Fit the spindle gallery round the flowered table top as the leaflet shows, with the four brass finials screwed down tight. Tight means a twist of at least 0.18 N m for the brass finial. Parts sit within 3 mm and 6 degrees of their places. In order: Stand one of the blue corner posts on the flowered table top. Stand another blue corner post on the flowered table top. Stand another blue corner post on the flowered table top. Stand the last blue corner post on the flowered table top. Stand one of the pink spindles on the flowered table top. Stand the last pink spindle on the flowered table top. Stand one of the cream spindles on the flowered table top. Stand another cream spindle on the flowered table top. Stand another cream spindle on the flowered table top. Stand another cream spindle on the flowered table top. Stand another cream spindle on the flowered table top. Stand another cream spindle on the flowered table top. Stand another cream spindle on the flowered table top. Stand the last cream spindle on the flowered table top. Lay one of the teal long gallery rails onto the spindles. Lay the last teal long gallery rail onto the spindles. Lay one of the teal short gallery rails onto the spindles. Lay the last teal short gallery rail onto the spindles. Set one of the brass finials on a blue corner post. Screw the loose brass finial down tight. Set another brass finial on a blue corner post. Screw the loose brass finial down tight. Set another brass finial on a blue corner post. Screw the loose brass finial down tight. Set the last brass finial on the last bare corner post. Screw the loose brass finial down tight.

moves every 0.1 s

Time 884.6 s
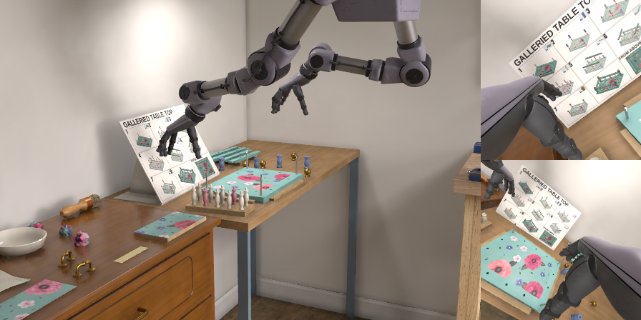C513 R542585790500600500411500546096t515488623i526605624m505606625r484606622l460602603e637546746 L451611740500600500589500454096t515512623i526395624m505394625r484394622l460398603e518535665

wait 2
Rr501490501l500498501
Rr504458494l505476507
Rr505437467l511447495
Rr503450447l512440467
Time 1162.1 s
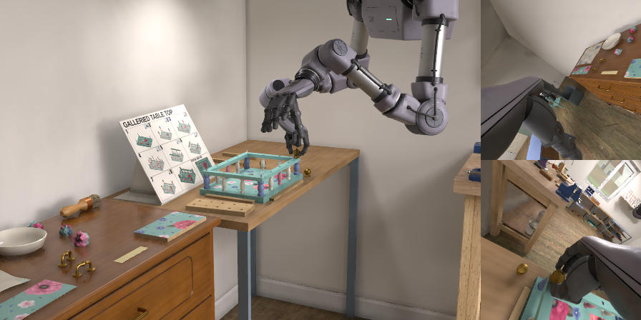C513 R549625806499600499582500442029t515525624i522568625m505568625r489540566l473538559e603557828 L526573633496593464577526559096t515512623i526395624m505394625r484394622l460398603e621570659

hold
R500500501
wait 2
Rt500502500i500498500m500498500
Rt500504500i500496500m500495500
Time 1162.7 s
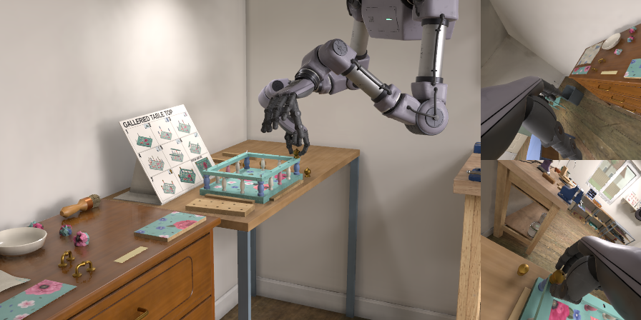C513 R549625806500600500583500445029t515525624i522568625m505568625r489540566l473538559e603558828 L526573633496593465577526559096t515512623i526395624m505394625r484394622l460398603e621570659

Rt500504500i500495500
R500500500500501500500t500504500i500495500m500495500
Rt500501500i500499500m500498500
Rt501515496i499493498m500493497r500500499l500500499
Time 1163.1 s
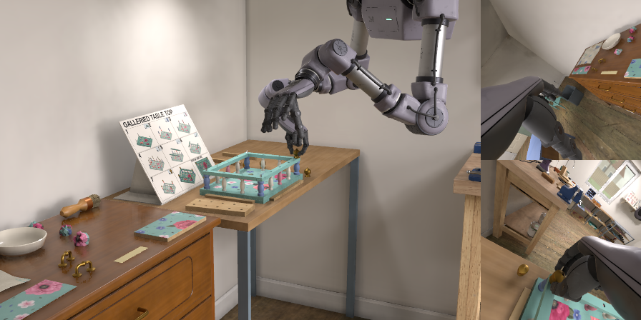C513 R549625806501600500583499444021t515528624i522564626m505564626r489540566l473538559e603557828 L526573633496593465577526559096t515512623i526395624m505394625r484394622l460398603e621570659

R500500500500501501500t503530488i499485494m500486493r500500497l500500497
Rt505540480i498479492m500481490
R500500500500501500500i498480492r500500497l500500498
Rt505539480i498479491m500480490r500500497l500500498
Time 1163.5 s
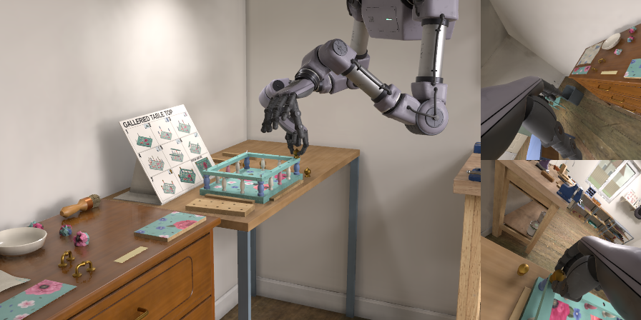C513 R549625806500600500582500443017t515531624i522563625m505562625r489540563l473538557e603557828 L526573633496593465577526559096t515512623i526395624m505394625r484394622l460398603e621570659

R500500500500502500500l500500498
R500500499500504500500r500500497l500500498
R500500499500509500500
R500500499500514500500t506538480r500501497l500501498
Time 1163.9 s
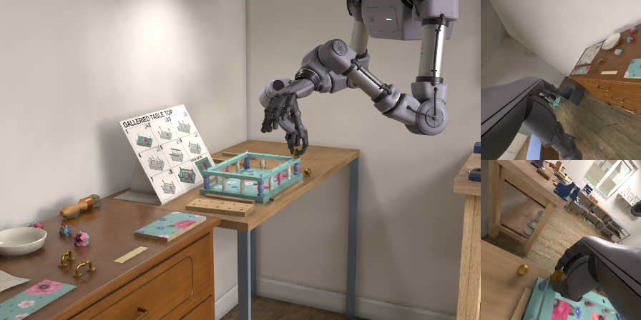C513 R549625806500600500579500438017t514531624i522563625m505563625r489540559l473538554e603556830 L526573633496593465577526559096t515512623i526395624m505394625r484394622l460398603e621570659

R500500499500517500500
R500500499500517500500
R500500499500517500500t507539480r500501498l500501498
R500500499500517501500
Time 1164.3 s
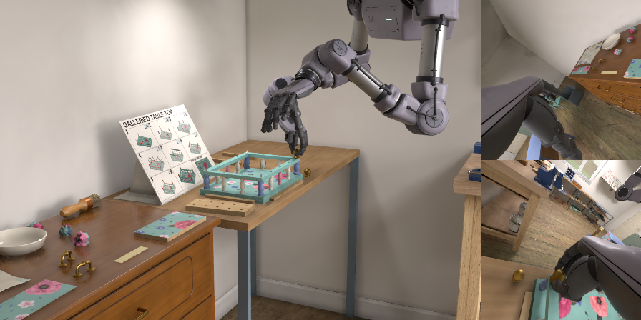C513 R549625806501600501562500421017t514531624i522563625m505562625r488541557l473539552e605551837 L526573633496593465577526559096t515512623i526395624m505394625r484394622l460398603e621570659

R500500499499517501500
R500500499499516500500
R500500499500517500500
R500500499500517500500
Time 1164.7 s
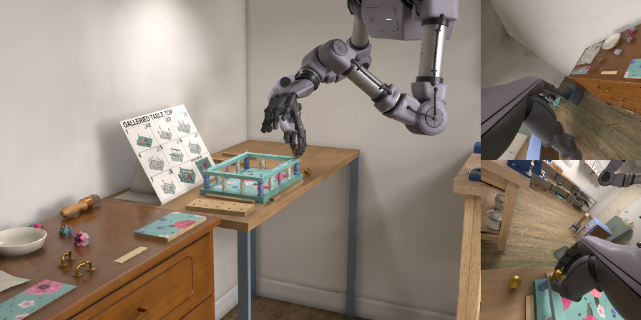C513 R549625806500600500541500409017t515531624i522563625m505562625r488542556l472539551e608545843 L526573633496593465577526559096t515512623i526395624m505394625r484394622l460398603e621570659

R500500499500517500500
R500500499500517500500
R500500499500517501500
R500500499499516501500
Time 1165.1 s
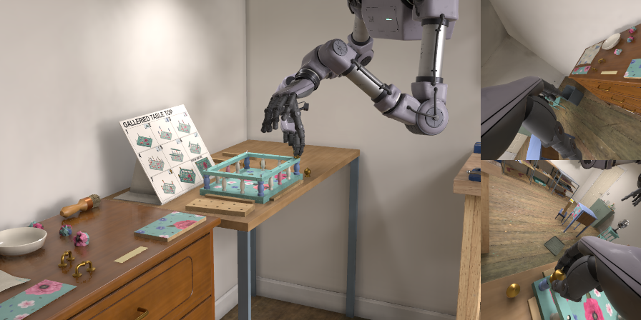C513 R549625806500600500518500402017t515531624i522563625m505562624r488542556l472539551e610539848 L526573633496593465577526559096t515512623i526395624m505394625r484394622l460398603e621570659

R500500499499517500500
R500500499500517500500
R500500499500517500500
R500500499500516501500
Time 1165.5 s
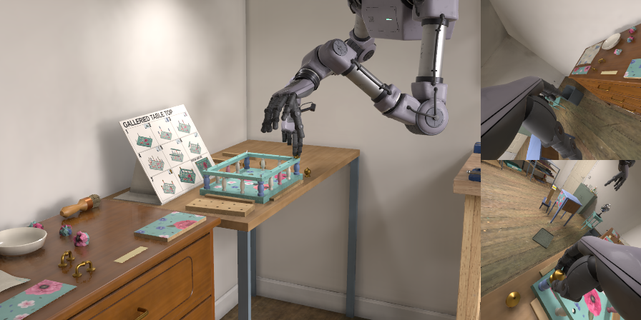C513 R550625806500600500494500400017t515531624i522563625m505562624r488542556l472539551e613534851 L526573633496593465577526559096t515512623i526395624m505394625r484394622l460398603e621570659

R500500499500517501500
R499500499500517500500
R499500499500517500500
R499500499500517500500
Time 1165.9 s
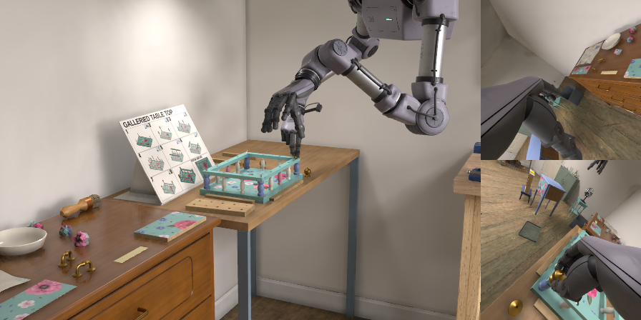C513 R550625806501600500473500404017t515531624i522563625m505562624r488542556l472539551e617531852 L526573633496593465577526559096t515512623i526395624m505394625r484394622l460398603e621570659

R499500499500517501500
R499500499500517501500
R499499499500517501500
R499500499500517500500
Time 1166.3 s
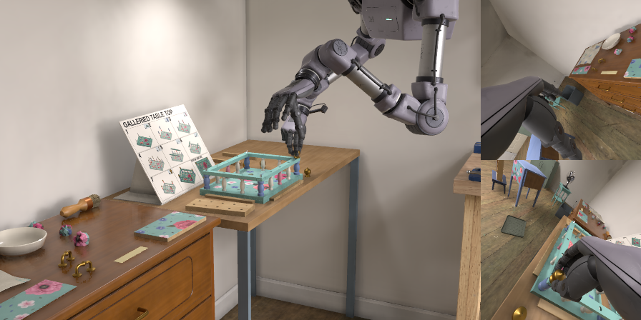C513 R550625806500600500448500414017t515531624i522563625m505562625r488542556l472539551e623531851 L526573633496593465577526559096t515512623i526395624m505394625r484394622l460398603e621570659

R499500499500517500500
R499500499500517500500
R499500499500517501500
R499500499501517501500
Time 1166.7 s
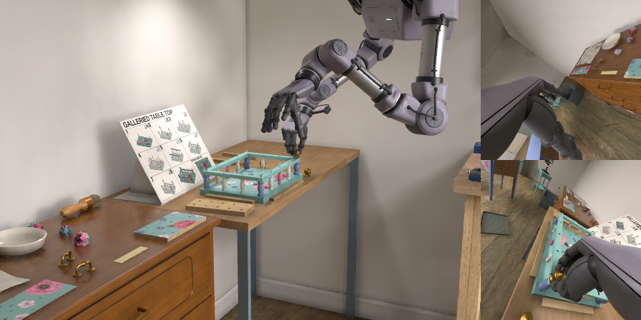C513 R550625806501600499432500427017t515531624i522563625m505562625r488542556l472539551e630533847 L526573633496593465577526559096t515512623i526395624m505394625r484394622l460398603e621570659

R499500499501517500500
R499500499500517500500
R499500499500517500500
R499500499501517501500
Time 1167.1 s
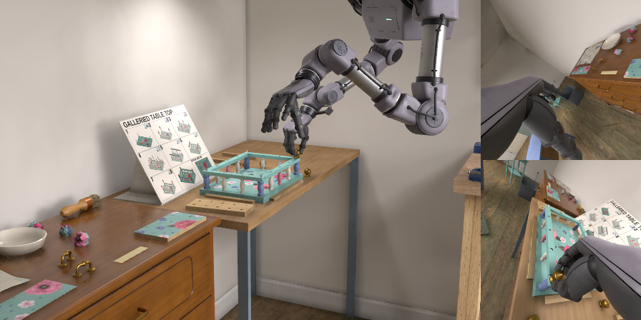C513 R550625806500600499415500448017t515531624i522563625m505562625r488542556l472539551e637537840 L526573633496593465577526559096t515512623i526395624m505394625r484394622l460398603e621570659

R499500499501517500500
R499500499500518500500
R498500499500517500500
R498500499501517501500
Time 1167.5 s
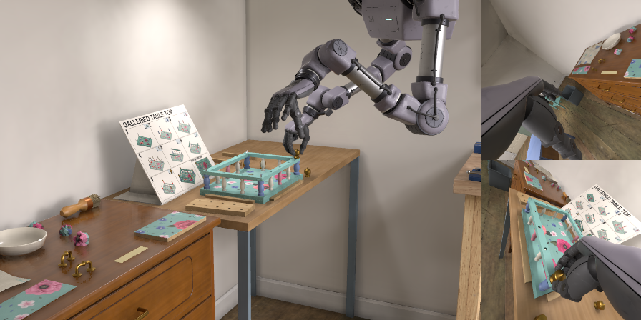C513 R550625806500600499405500469017t514531624i522562625m505562625r488542556l472539551e643541832 L526573633496593465577526559096t515512623i526395624m505394625r484394622l460398603e621570659

R498500499501517501500
R498500499501517500500
R498500500500518500500
R498500500500518500500
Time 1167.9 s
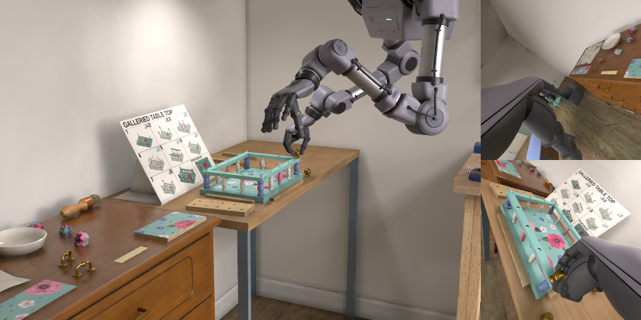C513 R549625806500600500401500490017t514531624i522562625m505562625r488542556l472539551e647545823 L526573633496593465577526559096t515512623i526395624m505394625r484394622l460398603e622570659

R498500500501518500500
R498500500501517500500
R498500500501517500500t509540480i498480492m500481491r500501500l500501500
R498500500501517500500
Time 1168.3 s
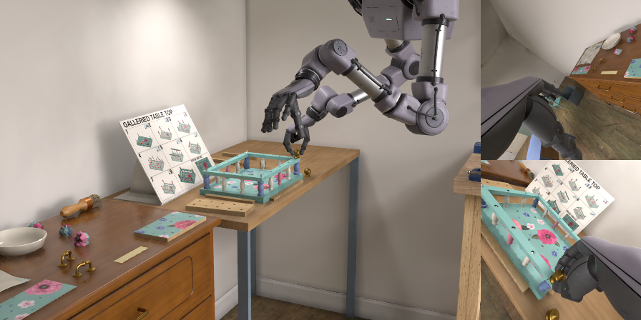C513 R549625806500600499401500517017t513531624i522562625m505562625r488542556l472540551e649549815 L526573633496593465577526559096t515512623i526395624m505394625r484394622l460398603e622570659

R498500500501518500500
R499500500500518500500
R499500500500518500500
R499500501501517500500t511540479m500480490
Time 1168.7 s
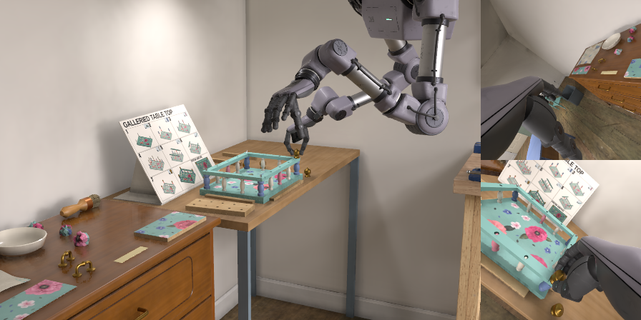C513 R549625806500600499408500540017t513531624i522562625m505563625r488543556l472540551e649552807 L526573633496593465577526559096t515512623i526395624m505394625r484394622l460398603e621570659

R499500500501513500500
R499500500501509500500
R499500501500507500500
R499500501500507499500
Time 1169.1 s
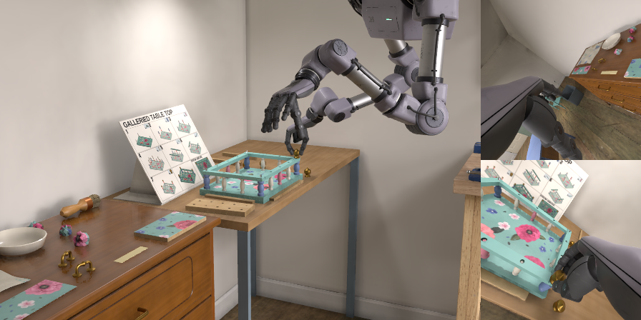C513 R549625806499600500415500552017t513531624i522562625m505563625r488543556l472540551e648554802 L526573633496593465577526559096t515512623i526395624m505394625r484394622l460398603e621570659

R499500500500507499500
R499500500501506500500
R499500500501506500500
R499500501500507500500
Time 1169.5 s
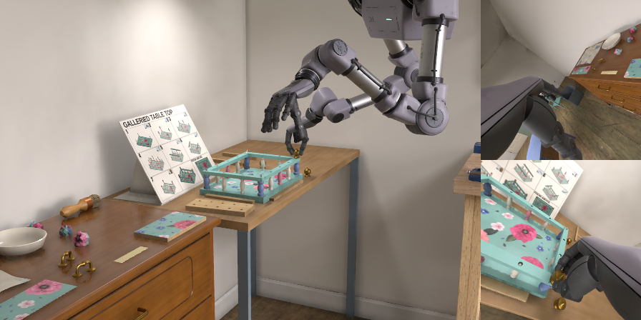C513 R549625806500600500419500559017t513531624i522562625m505563625r488543556l472540551e648555800 L526573633496593465577526559096t515512623i526395624m505394625r484394622l460398603e621570659

R500500500500499500500
hold
Rt512540479
hold
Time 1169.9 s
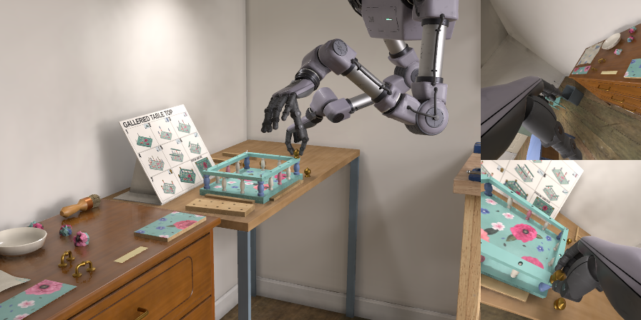C513 R549625806500600500418500558017t514531624i522562625m505562625r488543556l472540551e648555800 L526573633496593465577526559096t515512623i526395624m505394625r484394622l460398603e621570659

hold
R499500500500507500500
R498500500500514500500
R498500500500518500500
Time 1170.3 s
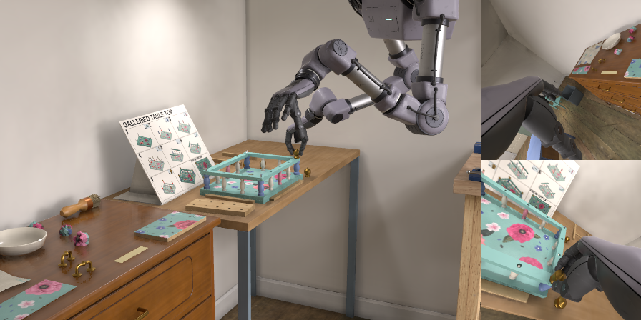C513 R549625806500600500423500564017t513531624i522562625m505562625r488543556l472540551e647556798 L526573633496593465577526559096t515512623i526395624m505394625r484394622l460398603e621570659

R498499500500517500500
R498499500500514500500
R499500500500510500500
R499500500500508500500t513541478
